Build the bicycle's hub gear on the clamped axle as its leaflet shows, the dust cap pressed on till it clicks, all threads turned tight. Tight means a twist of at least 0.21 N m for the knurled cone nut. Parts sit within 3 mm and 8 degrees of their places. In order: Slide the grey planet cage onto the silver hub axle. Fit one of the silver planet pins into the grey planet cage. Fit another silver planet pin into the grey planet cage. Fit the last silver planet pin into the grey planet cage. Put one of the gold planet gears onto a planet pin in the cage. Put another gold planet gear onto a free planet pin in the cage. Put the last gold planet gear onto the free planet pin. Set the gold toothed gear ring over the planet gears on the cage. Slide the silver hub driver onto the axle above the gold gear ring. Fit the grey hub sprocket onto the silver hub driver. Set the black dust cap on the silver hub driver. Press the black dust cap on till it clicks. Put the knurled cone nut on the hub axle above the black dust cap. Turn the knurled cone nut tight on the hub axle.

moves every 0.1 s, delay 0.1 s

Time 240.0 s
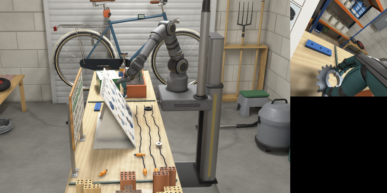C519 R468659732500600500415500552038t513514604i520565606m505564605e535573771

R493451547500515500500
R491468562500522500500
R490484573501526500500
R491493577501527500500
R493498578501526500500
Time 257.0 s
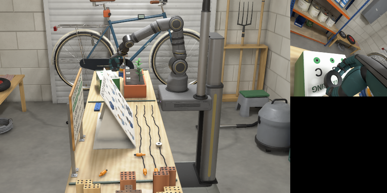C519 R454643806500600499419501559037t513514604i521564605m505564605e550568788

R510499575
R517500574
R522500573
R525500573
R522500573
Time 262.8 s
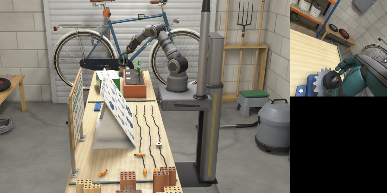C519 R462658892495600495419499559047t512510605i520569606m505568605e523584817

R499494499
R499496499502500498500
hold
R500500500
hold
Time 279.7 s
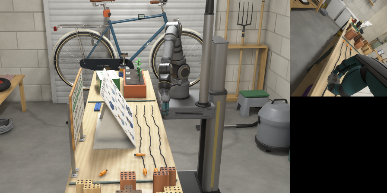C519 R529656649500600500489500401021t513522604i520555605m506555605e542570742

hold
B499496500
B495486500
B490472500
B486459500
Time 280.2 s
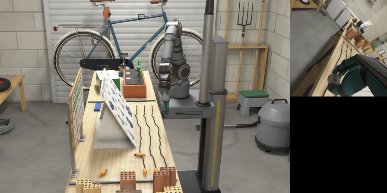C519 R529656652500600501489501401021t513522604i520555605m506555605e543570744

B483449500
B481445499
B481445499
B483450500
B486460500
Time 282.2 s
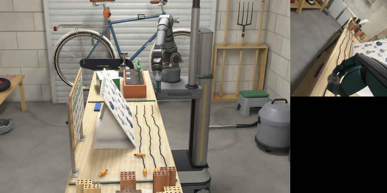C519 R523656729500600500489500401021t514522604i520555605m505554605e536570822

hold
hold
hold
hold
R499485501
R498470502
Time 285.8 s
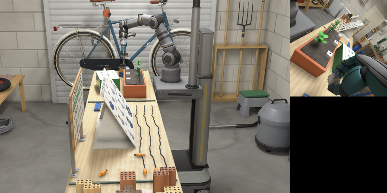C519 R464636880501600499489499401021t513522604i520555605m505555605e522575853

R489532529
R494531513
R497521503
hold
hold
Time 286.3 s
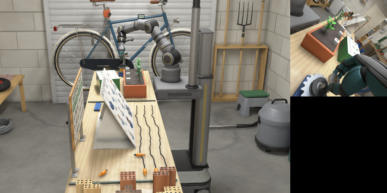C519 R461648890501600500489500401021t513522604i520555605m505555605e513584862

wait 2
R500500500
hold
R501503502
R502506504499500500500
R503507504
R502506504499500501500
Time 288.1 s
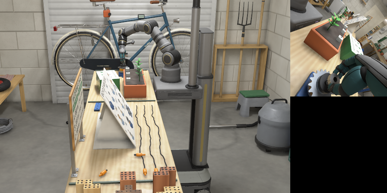C519 R462653892500600499489499401021t513522604i520555605m505555605e513586864

R499500500
hold
hold
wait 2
R500500499
hold
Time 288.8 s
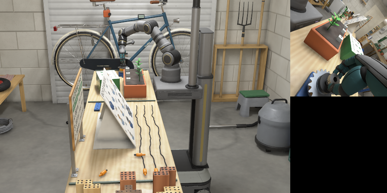C519 R462654892500600499489499401021t513522604i520555605m505554605e512586864

hold
R500500499
hold
hold
R500501499
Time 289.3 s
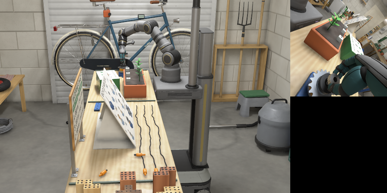C519 R462654892500600499489499401021t513522604i520555605m505554605e513586864

R500503499
R500504499
R500505500
R500504499
R500503499
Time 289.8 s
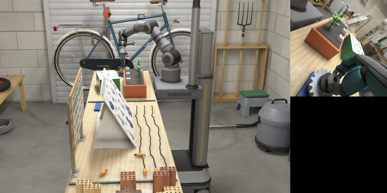C519 R462655892500600499489499401021t513522604i520555605m505554605e512586864

R500502499
R500501499499502500500
R500501499499508500500
R500501499500516499500
R499501499500529499500
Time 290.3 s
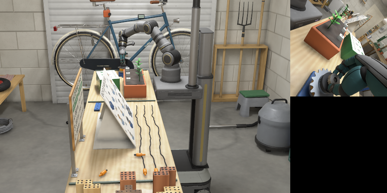C519 R462656892499600498486498401021t513521604i520555605m505554605e513586864

R499501499500541500500
R499501499500554500500t504522493
R499501499500563500500
R499501499500568500500
R500501499500570500500
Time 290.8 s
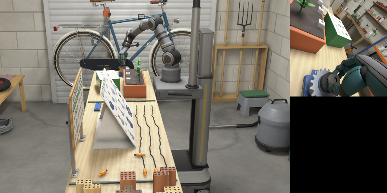C519 R462656892499600499431499427021t513521604i520554605m505554605e522577857

R500501499500571500500
R501501499500569500500
R501501499500556500500
R500501499500541501500
R500501499500531501500
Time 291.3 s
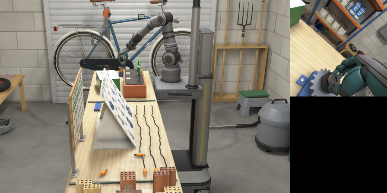C519 R462656892499600500402499518020t512522604i520555605m505555605e537569844

R500501499500527500500
R500501499500526500500
R500501499500526500500
R499501499500527500500
R499501499500527500500t504520494i498488496m500488495
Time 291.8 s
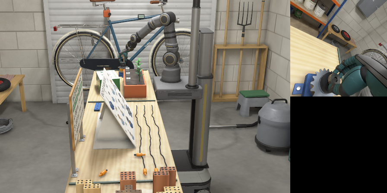C519 R462656892499600500418499557020t512523604i520555605m505555605e540568841

R499501499500528500500
R499501499501528500500
R499501499501534500500
R499501499501547500500
R499501500501560500500
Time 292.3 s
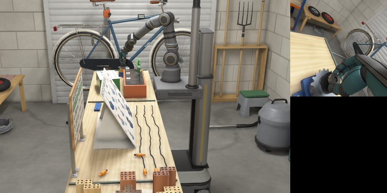C519 R462656892499600501449499586020t513523604i520555605m506555605e538568840

R499501500501568500500
R499501499501570500500
R499501499501571500500
R499501499500566499500
R499501499500557499500
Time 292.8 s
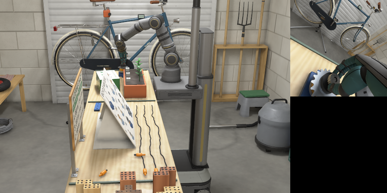C519 R462656892500600501540499592021t513522605i520555605m506555605e519574840

R499501499500541499500t504521493
R499501499500524500500
hold
R499501499500503500500
hold
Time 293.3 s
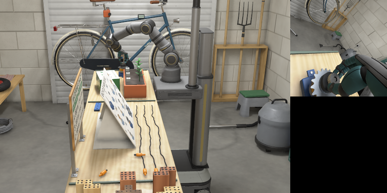C519 R462656892501600501583499556020t514522604i520555605m506555605e507582842

R499501500
Rt501512497i499493498m500494498
Rt500501500i500499500m500499500
Rt500499500i500501500m500501500
Rt500498500i500501500m500501500
Rt500498500i500502500m500502500
Rt500498500i500502500m500502500
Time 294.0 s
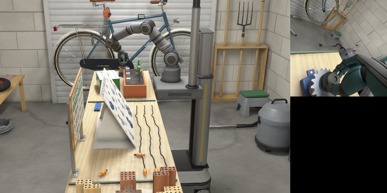C519 R462656892501600501583498556025t515520605i521558606m506557606e507582842

Rt499495500i499506500m500507500
Rt499496500i499504500m500507499
Rt498497500m500504500
Rm500501500
R500498500500497500500t499500500
R500496500499491501500m500499500
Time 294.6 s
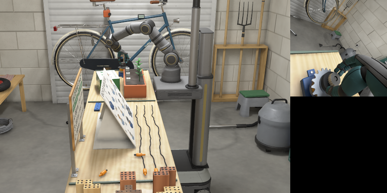C519 R462656892501600501583498556035t513516605i520563606m506563605e507582842

R500495500499480501500
R500495500499467501500
R500496500500454501500
R500498500500442500500
R500499500500435500500
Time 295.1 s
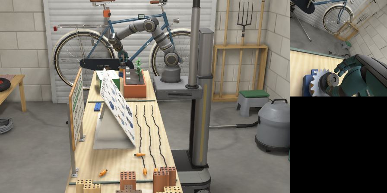C519 R462655892500600500559500580034t513516605i520563606m506563605e515577840

R500500500500431500500
R500500499500433500500
R500500499500439500500
R499500499500445500500
R499500500499452501500
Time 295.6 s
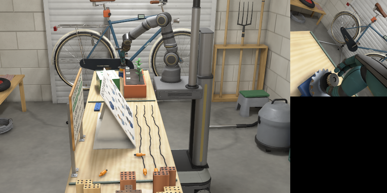C519 R462655892501600500467500594034t513516605i520563606m506563605e535569840

R499499501500460501500
R499498501500466501500
R499499501501470500500
R500500501501470500500
R499500501500467500500
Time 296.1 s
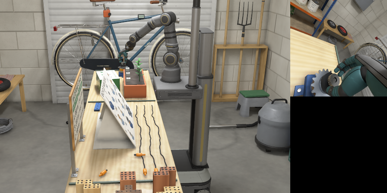C519 R462655891500600499419501559034t513516605i520563606m506563605e541568840

R499500501500464500500
R498498500500461501500
R498498500500455501500
R498499500500446501500
R498500501500437501500
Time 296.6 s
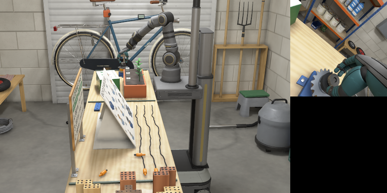C519 R462654891501600500400501510034t513516605i520563606m506563605e536569844

R498500500500431501500
R499500500499429501500
R500501500499429500500
R501503500499434500500
R501504500499445500500
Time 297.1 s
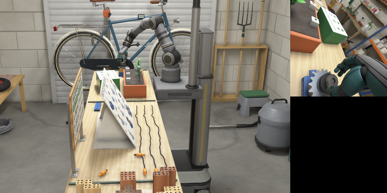C519 R462654892500600501437500422034t513516605i520563606m506563605e520578857

R500504499499460500500
R500503500500478500500
hold
R500500500500498500500
hold
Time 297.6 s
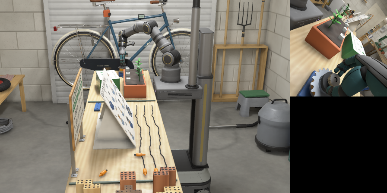C519 R462656892500600500488500401034t513516605i520563606m506563605e512586863

hold
Rt500505500i500495500m500495500
Ri500494500
Rt500505500i500494500m500494500
Rt500505500i500494500m500494500
Rt500499500i500494500m500494500
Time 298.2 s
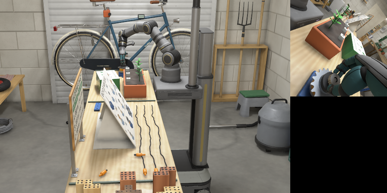C519 R462656892500600500488500401026t513520605i520557606m506558605e512586863

Rt500503499i500498499m500498499
Rt501512497i499495498m499496498
Rt502521494i499492497m499493496
R499499500500502500500t502523493i498489497m499491496
R499499500500508500500
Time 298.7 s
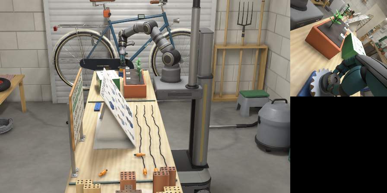C519 R462656892500600500488500401022t513521604i520555605m505555605e512586863

R499499500500517500500i498489497m500490496
R499499500500529500500
R499499500500540500500i498488496
R499499500500551500500
R499499500500558500500
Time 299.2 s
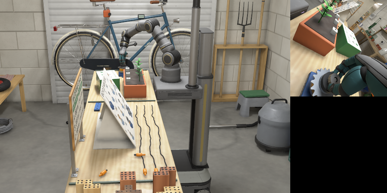C519 R462656892500600500460500408021t513522604i520555605m505555605e516582861

R500499500500563500500
R500499500500564500500
R500499500500564500500
R500499500500560500500
R500499500500553500500
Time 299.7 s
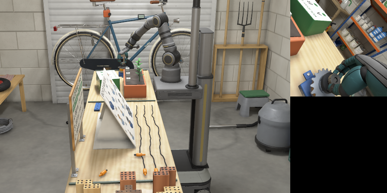C519 R462656892500600500403500476021t513522604i520555605m505555605e530571849

R500499500501546499500
R500499500501540499500
R500499500501535500500
R500499500501531501500
R500499500500528500500
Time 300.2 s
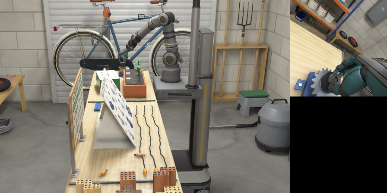C519 R462656892501600499410501544021t512523604i520555605m505556605e539568842

R500499500500527500500
R500500500500530499500
R500500500501537499500
R500499501502543499500
R499499501502551499500
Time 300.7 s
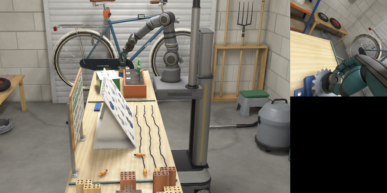C519 R462656892500600498438501579021t511523604i520556605m505557605e539568840

R499499501502557499500
R499499501501562498500
R500499500501564498500
R500499500501564498500
R500499500501564499500
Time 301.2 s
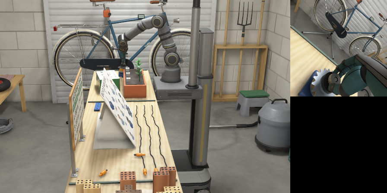C519 R462656892499600499517501599021t512523604i520556605m505556605e524572838

R500499500500556499500
R499499500500545500500
R500499499500528500500
R500499499500514500500
hold
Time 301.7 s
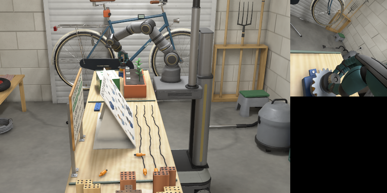C519 R462656892500600500581500559021t513523604i520556605m505556605e507582840

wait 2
Rt502513496i499491497m500493497
Rt500503499i500498499m500498499
Rt500499500i500501500m500501500
Rt500499500i499501500m500501500
Rt500498500i499502500m500502500
Rt500498500i500502500m500502500
Rt500495500i500505500m500505500
hold
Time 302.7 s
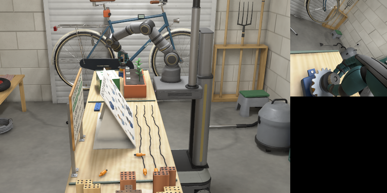C519 R462656892500600500583500555027t513520604i520559606m505559605e507582840

Ri500503500m500503500
hold
R500499501500498500500i500499500
R500498501500492500500
R500496500500483500500
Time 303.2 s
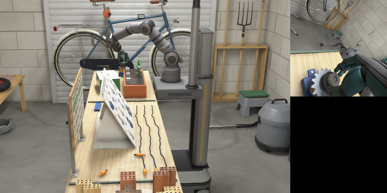C519 R462656892500600500582500557035t513516604i520563606m505563605e507582840

R500495500500470500500
R500496500500457500500
R500498500500444500500
R500499500500436500500
R500499500500431500500
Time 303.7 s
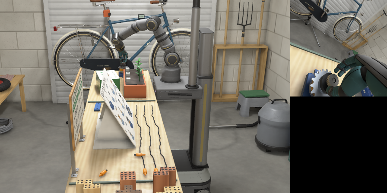C519 R462655892500600499539500592034t513516604i520562606m505563605e517575838

R500500499500432500500
R500500499500437501500
R500500499500443501500
R499499500500451501500
R499499501500460501500
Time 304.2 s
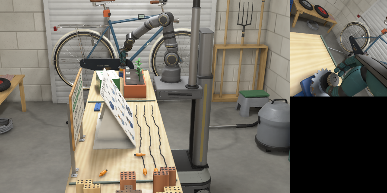C519 R462655891501600499448501585034t513516604i520562606m505563605e537569839

R499499501500466501500
R499500501501470500500
R500499502501471500500
R499500501501469500500
R499499500500465500500
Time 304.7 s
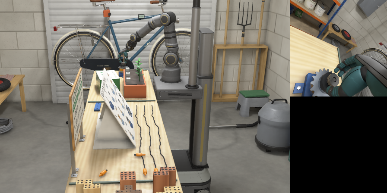C519 R462655892501600500414501551034t513516604i520562606m505563605e540568841

R498499500500461501500
R498498500500457501500
R498499501500448501500
R498499501500439501500
R498500501500432501500
